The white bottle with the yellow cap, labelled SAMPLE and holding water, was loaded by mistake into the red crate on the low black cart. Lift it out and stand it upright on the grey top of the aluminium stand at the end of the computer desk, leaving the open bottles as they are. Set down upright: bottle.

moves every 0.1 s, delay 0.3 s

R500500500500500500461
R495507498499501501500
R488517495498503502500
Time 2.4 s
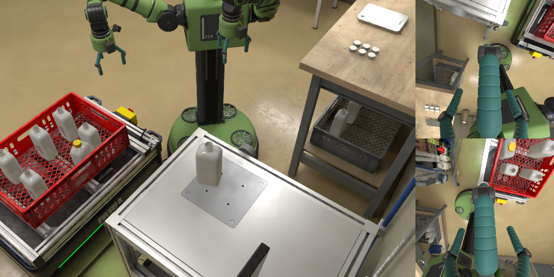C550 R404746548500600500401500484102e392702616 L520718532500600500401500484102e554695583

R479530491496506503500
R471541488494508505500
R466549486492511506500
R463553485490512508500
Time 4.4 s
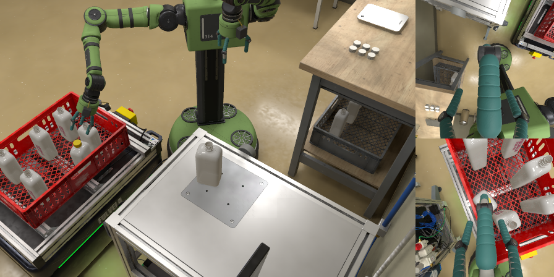C550 R362817529458586470415474546063e382735609 L520718532500600500401500484102e555694583

hold
hold
R495513497
R490526494
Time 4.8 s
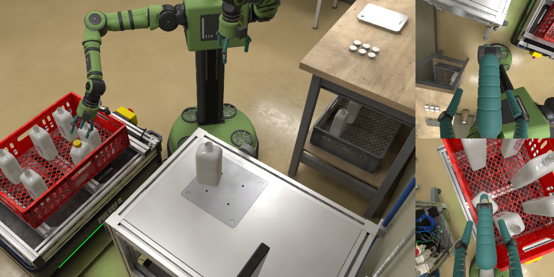C550 R361820529457585470416474547063e382739608 L520718532500600500401500484102e555694583

R486537491
R485539490
R488532492
R492523494
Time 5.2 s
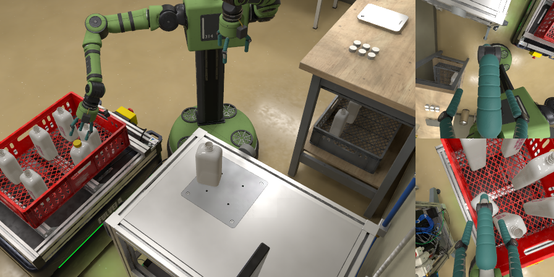C550 R359825528457585470416474547063e382742607 L520718532500600500401500484102e555694583

R496513497
hold
R499502500
R499501500500500500460
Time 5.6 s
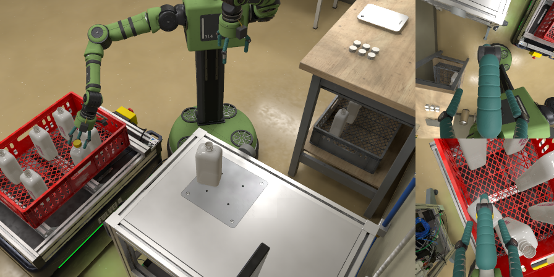C550 R355835525457585470416474547063e383753604 L520718532500600500401500484102e555694583

R500500500500500500460
R500500500500500500460
R500500500500500500460
R500500500500500500490
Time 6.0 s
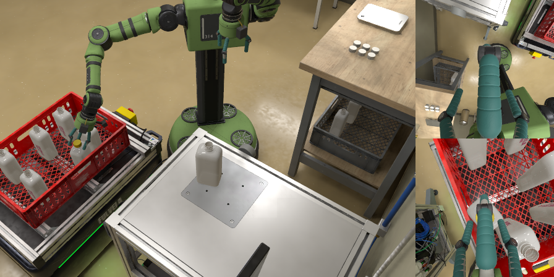C550 R355836525457585470416474547054e384754604 L520718532500600500401500484102e555694583

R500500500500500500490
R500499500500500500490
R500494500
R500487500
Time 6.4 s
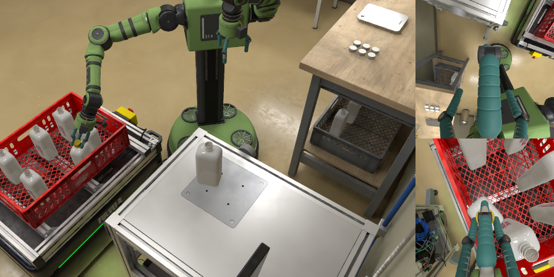C550 R355836525457585470416474547036e384754604 L520718532500600500401500484102e555694583

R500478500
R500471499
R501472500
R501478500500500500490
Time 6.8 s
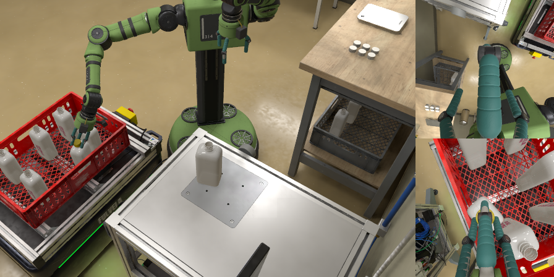C550 R355835525457585470416474547036e383754604 L520719532500600500401500484102e555694583

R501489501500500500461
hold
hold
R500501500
